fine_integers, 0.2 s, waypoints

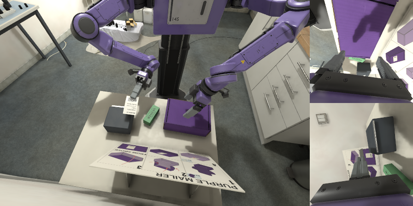R 441 -271 135, 90 -42 -15, -16 2 -99, 0. L 516 -27 157, 1 -38 -93, 97 -22 10, 94. Base. Camera 840 -196 693, -54 4 -84, 4 100 2
44067,-27058,13550,-10972,16444,-14522,30,51551,-2726,15697,22154,17314,-3276,9399,0,0,0

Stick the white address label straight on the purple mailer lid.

44928,-20029,13370,-11017,16317,-14355,17,54217,-3970,17123,22439,17856,-4182,6293,16,0,10
